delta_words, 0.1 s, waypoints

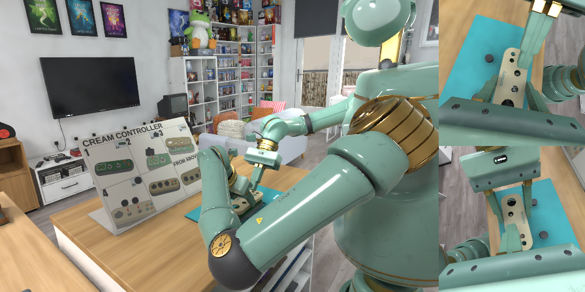R 91 371 754, -40 78 -48, -77 0 64, 0. L 57 401 727, 40 79 46, 77 -2 -64, 57. Base. Camera 1317, -1 29 96, 100 4 0

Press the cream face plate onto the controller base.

R left 7 down 10 near 5 L right 1 down 13 tipaway 0 close 10 B500500500
